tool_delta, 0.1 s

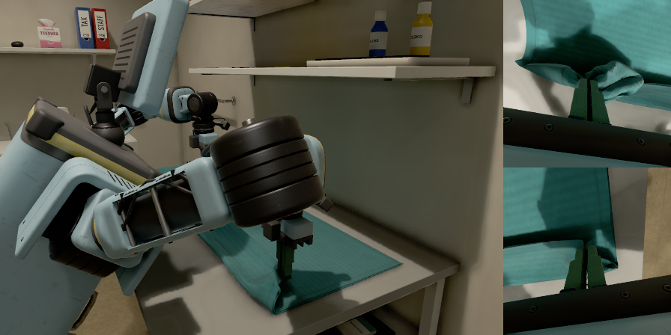R 67 393 636, 0 100 0, 50 1 -86, 4. L -146 308 1072, 1 100 0, 50 0 -87, 2. Base. Camera 1236, 0 27 96, 100 0 0

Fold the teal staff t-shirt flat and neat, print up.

R493501496500500500498 L491501487500500500498
